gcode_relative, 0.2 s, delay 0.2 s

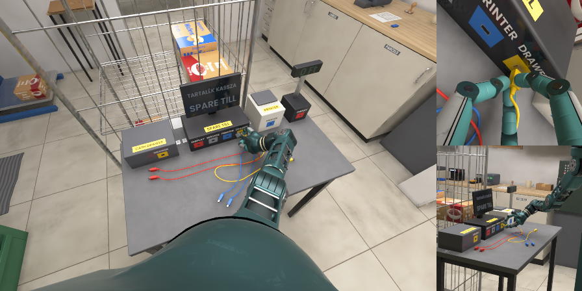R 672 -2 52, 68 42 -60, 67 -68 29, 8, tips 0 -8 152, 14 8 152, -11 6 153. Base. Head 11 54. Camera 98 12 765, 57 11 -81, 19 -98 0

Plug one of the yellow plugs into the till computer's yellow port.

G91 G1 X0.0 Y0.0 Z-2.1 A0.0 B0.0 C0.0 S0.0
